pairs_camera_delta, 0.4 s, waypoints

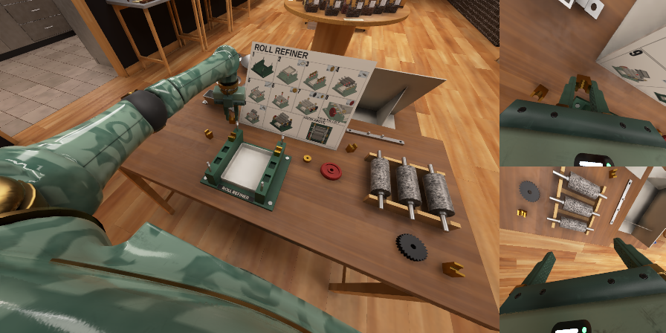R 523 -48 246, 13 29 95, -18 -93 31, 110. L -72 -202 682, 0 57 82, 100 7 -5, 26. Base. Camera 1320, 0 -58 -82

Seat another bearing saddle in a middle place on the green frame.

R: position x=+0 y=+0 z=+0 | L: position x=+47 y=-5 z=-74 rotation rx=+0.1 ry=+13.4 rz=+19.1 grip=-25 | base forward=+0 left=+0 turn_left=+0.0
